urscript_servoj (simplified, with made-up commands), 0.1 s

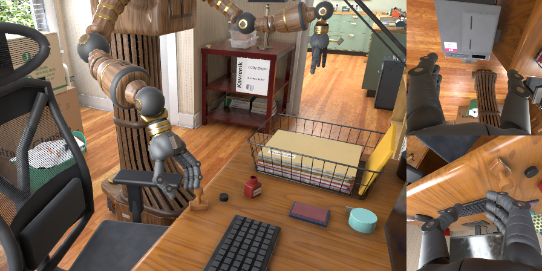R joints 6 48 64 49 -49 -90, 540 -679 105, 47 -17 -87, 34 94 0, 44, tips 0 -32 145, 23 30 146, 0 30 146, -23 30 146. L joints 49 0 57 0 -106 90, 699 236 248, 0 0 -100, 0 -100 0, 126, tips 0 76 145, 23 -74 147, 0 -74 147, -23 -74 147. Torso joints 875. Camera 906 -1274 572, -41 81 -42, 89 45 0
right: servoj([0.1085, 0.8452, 1.1106, 0.8589, -0.8512, -1.5659])
right: rq_move(165)
right: set_thumb([0.000, -0.032, 0.145])
right: set_index([0.023, 0.030, 0.146])
right: set_middle([0.000, 0.030, 0.146])
right: set_ring([-0.023, 0.030, 0.146])
left: servoj([0.8597, -0.0005, 0.9882, -0.0011, -1.8488, 1.5704])
left: rq_move(0)
left: set_thumb([0.000, 0.076, 0.145])
left: set_index([0.023, -0.074, 0.147])
left: set_middle([0.000, -0.074, 0.147])
left: set_ring([-0.023, -0.074, 0.147])
set_torso([0.875])

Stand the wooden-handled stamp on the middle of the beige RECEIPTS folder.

right: servoj([0.0325, 0.8529, 1.2835, 0.7860, -0.8985, -1.4057])
right: rq_move(163)
right: set_thumb([0.000, -0.033, 0.144])
right: set_index([0.023, 0.031, 0.146])
right: set_middle([0.000, 0.031, 0.146])
right: set_ring([-0.023, 0.031, 0.146])
left: servoj([0.8602, -0.0005, 0.9872, -0.0010, -1.8479, 1.5705])
